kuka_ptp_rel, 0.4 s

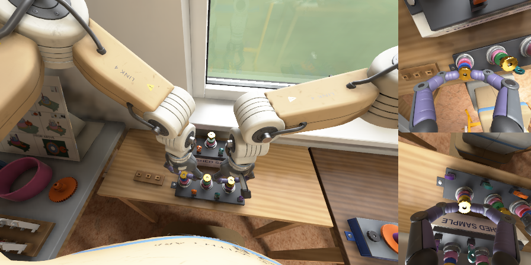R joints 96 0 -110 105 -70 -2 92, 303 -69 67, 1 0 -100, -20 98 0, 18, tips 0 -18 130, 0 17 131. L joints 110 -5 -129 110 -46 5 -83, 305 87 67, 0 1 -100, -22 -98 -1, 18, tips 0 18 130, 0 -17 130. Torso joints 461. Base. Camera 99 9 582, 61 8 -79, 12 -99 0

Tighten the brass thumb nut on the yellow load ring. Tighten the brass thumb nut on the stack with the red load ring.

R: PTP_REL {A1 -1.91, A2 0.85, A3 2.09, A4 0.02, A5 -2.17, A6 -1.73, A7 46.34}
R: GRIP(3.8)
R: SET_index({index_x 0.0, index_y -0.8, index_z -1.3})
L: PTP_REL {A1 -0.35, A2 0.22, A3 0.36, A4 -0.30, A5 -0.48, A6 0.13, A7 -47.46}
L: GRIP(3.9)
SET_torso({t1 0.9})
